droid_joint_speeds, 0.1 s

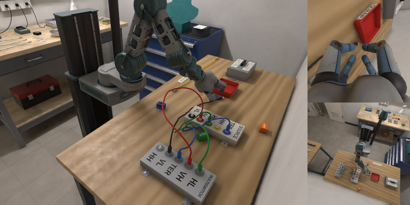R joints 4 -13 14 138 -38 -5 0, 557 251 65, 33 68 -66, 85 9 52, 32, tips 0 -26 157, 26 0 157, 0 26 157, -26 0 158. Torso joints 583. Base. Camera 817 -604 583, -49 64 -58, 78 62 2

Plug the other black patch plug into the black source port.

[-0.09, -0.01, 0.22, -0.08, 0.02, -0.21, -0.05, 0.80, 0.000, 0.000, 0.000, 0.000, 0.000, 0.000, 0.000, 0.000, 0.000, 0.000, 0.000, 0.000, -0.001, 0.000, 0.000, 0.00]
